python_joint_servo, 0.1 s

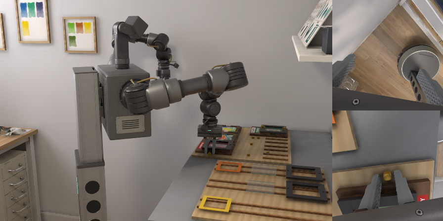R joints 102 9 -113 114 -66 3 130, 433 -75 34, 0 0 -100, -90 45 0, 24. L joints -10 125 10 116 -71 29 127, 377 515 230, 0 0 -100, 0 -100 0, 110. Torso joints 719. Base. Camera -221 -1693 650, 26 94 -23, 96 -27 -1
right.servo_j([1.788, 0.153, -1.980, 1.986, -1.144, 0.050, 2.261])
right.gripper.move(0.024)
left.servo_j([-0.182, 2.185, 0.171, 2.024, -1.236, 0.513, 2.224])
left.gripper.move(0.110)
torso.move(0.719)
base.move(0.000, 0.000, 0.000)

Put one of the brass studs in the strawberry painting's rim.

right.servo_j([1.773, 0.150, -1.986, 1.981, -1.141, 0.033, 2.259])
left.servo_j([-0.179, 2.183, 0.169, 2.026, -1.238, 0.513, 2.223])
